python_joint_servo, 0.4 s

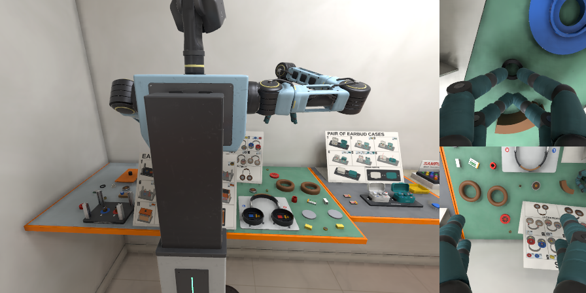R joints 109 94 -90 129 -79 105 127, 332 -361 379, 0 0 -100, 0 100 0, 112, tips 19 -66 131, 19 66 131, -19 66 131, -19 -66 131. L joints 58 3 -111 90 -124 71 121, 284 -56 24, 0 1 -100, 92 38 0, 10, tips 18 12 130, 19 -14 130, -19 -5 130, -19 6 130. Torso joints 846. Base. Camera -612 -98 590, 94 2 -35, 3 -100 0
right.servo_j([1.900, 1.636, -1.570, 2.253, -1.376, 1.839, 2.214])
right.gripper.move(0.112)
right.move_thumb(0.019, -0.066, 0.131)
right.move_index(0.019, 0.066, 0.131)
right.move_middle(-0.019, 0.066, 0.131)
right.move_ring(-0.019, -0.066, 0.131)
left.servo_j([1.021, 0.061, -1.931, 1.573, -2.160, 1.239, 2.110])
left.gripper.move(0.010)
left.move_thumb(0.018, 0.012, 0.130)
left.move_index(0.019, -0.014, 0.130)
left.move_middle(-0.019, -0.005, 0.130)
left.move_ring(-0.019, 0.006, 0.130)
torso.move(0.846)
base.move(0.000, 0.000, 0.000)

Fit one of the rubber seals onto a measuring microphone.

right.servo_j([1.901, 1.636, -1.570, 2.253, -1.375, 1.840, 2.214])
left.servo_j([1.151, 0.109, -1.838, 1.785, -2.057, 1.382, 2.173])
left.gripper.move(0.000)
left.move_thumb(0.018, -0.003, 0.123)
left.move_index(0.019, 0.010, 0.118)
left.move_middle(-0.019, 0.018, 0.116)
left.move_ring(-0.019, -0.018, 0.116)
